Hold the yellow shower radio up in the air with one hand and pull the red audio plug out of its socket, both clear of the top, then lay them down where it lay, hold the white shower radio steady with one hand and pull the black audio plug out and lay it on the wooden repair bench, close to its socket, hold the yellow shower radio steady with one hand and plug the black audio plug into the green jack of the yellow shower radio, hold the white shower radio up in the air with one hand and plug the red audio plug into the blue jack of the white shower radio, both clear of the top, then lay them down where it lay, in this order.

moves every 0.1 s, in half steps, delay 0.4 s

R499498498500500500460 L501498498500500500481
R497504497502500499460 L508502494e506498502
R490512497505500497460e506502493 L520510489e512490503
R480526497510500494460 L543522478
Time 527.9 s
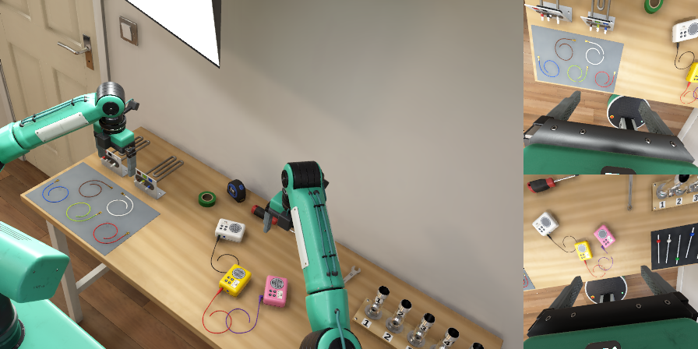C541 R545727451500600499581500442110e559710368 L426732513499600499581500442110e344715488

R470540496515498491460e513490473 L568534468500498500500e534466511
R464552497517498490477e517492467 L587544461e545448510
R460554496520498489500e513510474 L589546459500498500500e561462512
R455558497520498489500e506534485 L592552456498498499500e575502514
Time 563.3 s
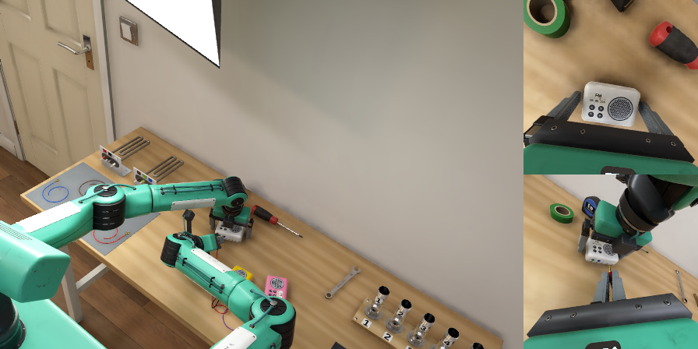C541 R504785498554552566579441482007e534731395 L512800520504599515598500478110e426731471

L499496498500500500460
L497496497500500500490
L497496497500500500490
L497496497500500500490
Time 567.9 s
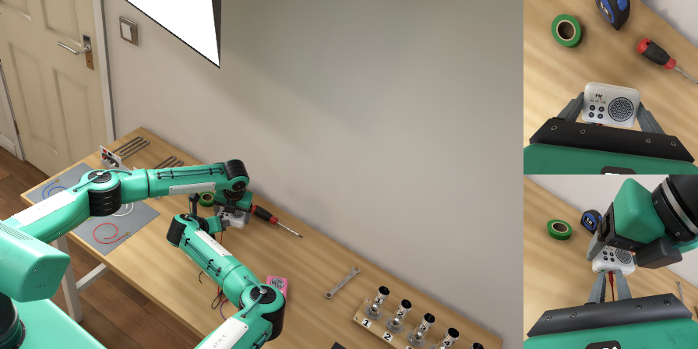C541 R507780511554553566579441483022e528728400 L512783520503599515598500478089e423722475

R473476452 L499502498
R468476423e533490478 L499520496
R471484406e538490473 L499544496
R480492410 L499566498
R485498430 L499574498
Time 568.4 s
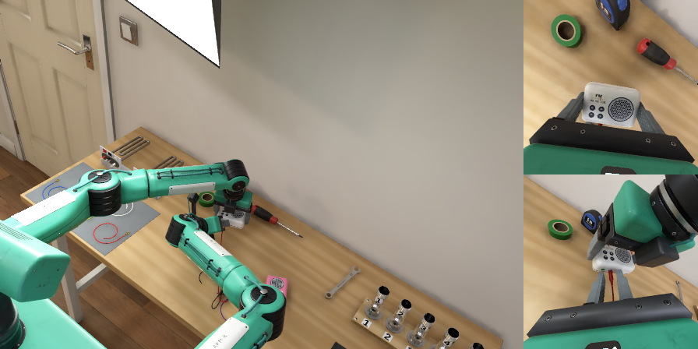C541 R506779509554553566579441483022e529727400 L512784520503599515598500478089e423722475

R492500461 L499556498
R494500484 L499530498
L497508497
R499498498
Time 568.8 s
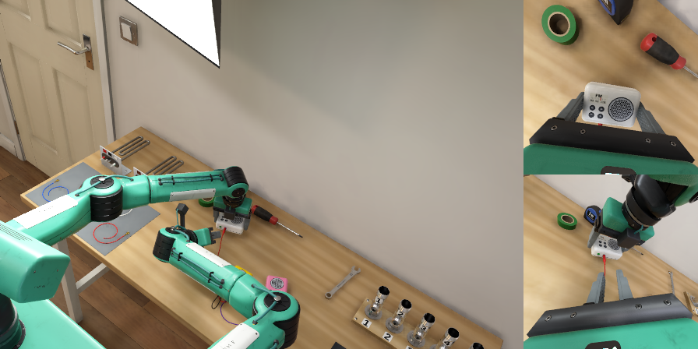C541 R500776494553552566579441483022e536726394 L512790520503599515598500478089e425726473

hold
hold
hold
L499498498500500500521
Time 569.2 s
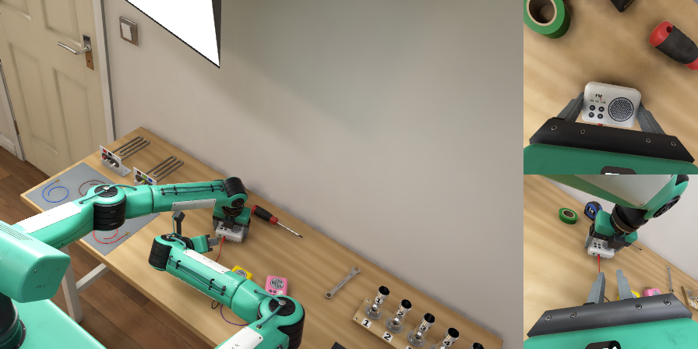C541 R498776487554553566579441483022e538726393 L512801520503599515598500478089e426731471

hold
hold
L497498497
R499498498500500500538 L497496497
R497494495 L497484497
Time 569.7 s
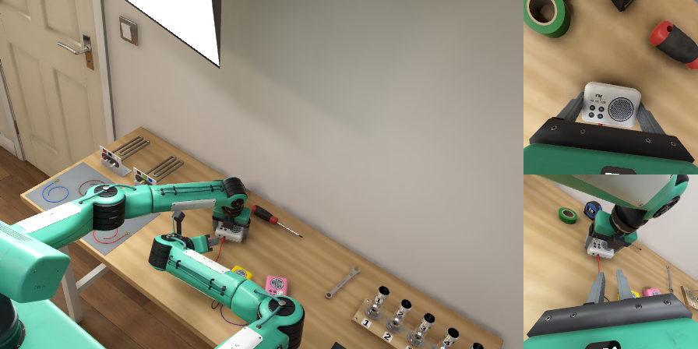C541 R498776487554553566579441483022e538726393 L512801520503599515598500478100e426731471

R496486493 L499464498
R492476490 L499436498
R490468485 L497414497e494456513
R486466482 L497402497
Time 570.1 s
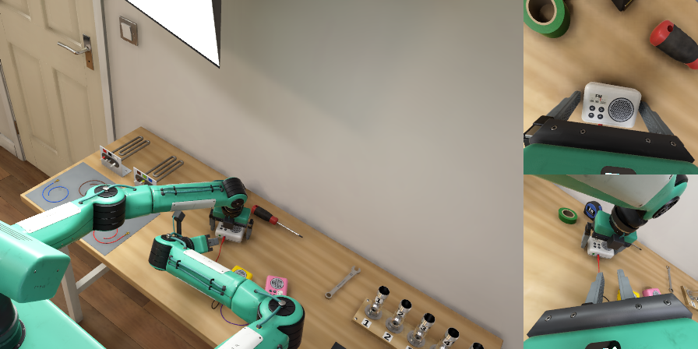C541 R498776487554553566579441483025e538726393 L512801520503599515598500478110e426731471

R488466484e501480502 L497404495
R490474489 L499426496
R494482492 L499452498
R495492495 L499478498
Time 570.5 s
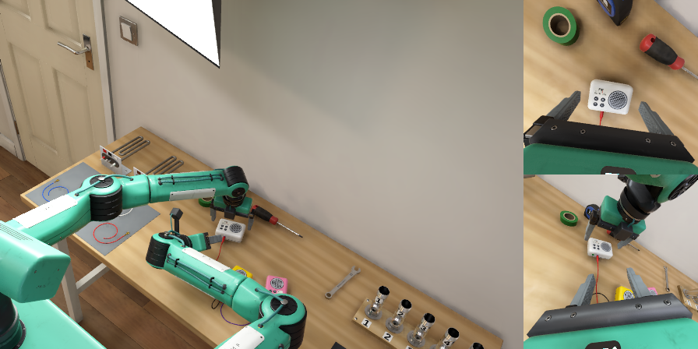C541 R497771485554553566579441483060e538724392 L512787520503599516597500478110e424725474

hold
hold
hold
hold
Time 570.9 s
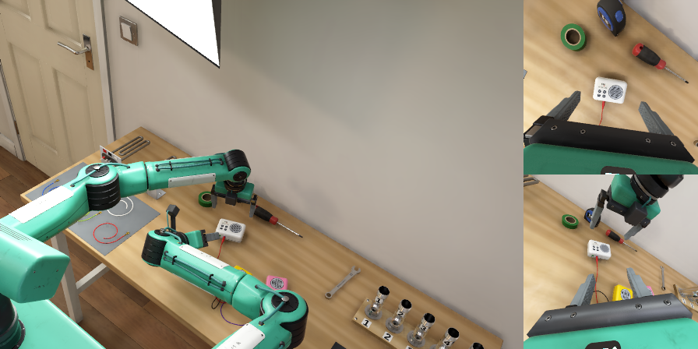C541 R495767483554553566579441483060e539721393 L512774520503599516598500478110e423717476

hold
hold
hold
hold
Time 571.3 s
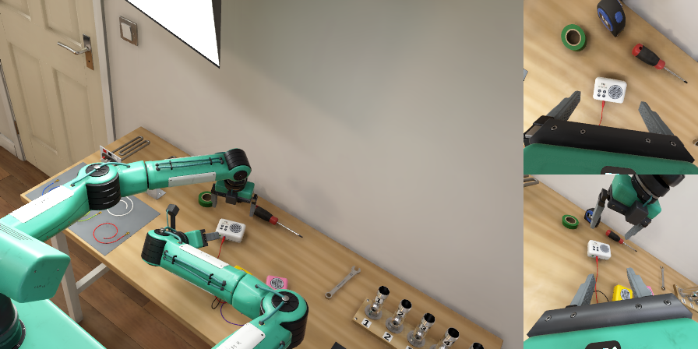C541 R495766483554553566579441483060e539721393 L512773520503599515598500478110e423717476

hold
hold
hold
hold
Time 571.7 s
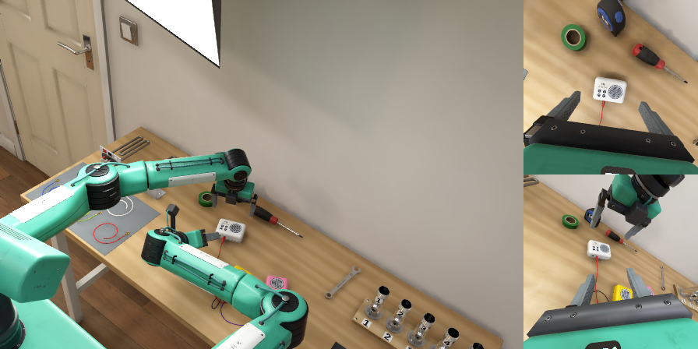C541 R495766483554553566579441483060e539721393 L512773520503599515597500478110e423717476

done
